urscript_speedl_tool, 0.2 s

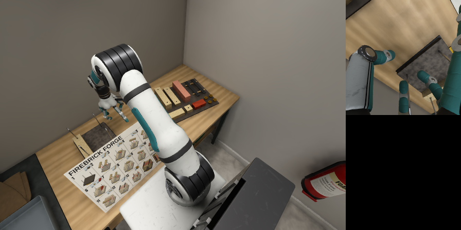R -358 745 583, 0 100 -1, -81 0 -59, 58, tips 0 -37 147, 112 -37 129, 21 29 147, -21 30 147, -112 -37 129. Base. Camera 900, 0 80 61, 100 0 0

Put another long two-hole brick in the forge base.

speedl(in_tool([-0.039, -0.229, 0.019, -0.01, -0.01, 0.15]), a=5)
rq_move(162)
set_thumb([0.000, 0.000, 0.000])
set_index([0.000, 0.000, 0.000])
set_middle([0.000, 0.000, 0.000])
set_ring([0.000, 0.000, 0.000])
set_little([0.000, 0.000, 0.000])
set_base([0.000, 0.000, 0.00])
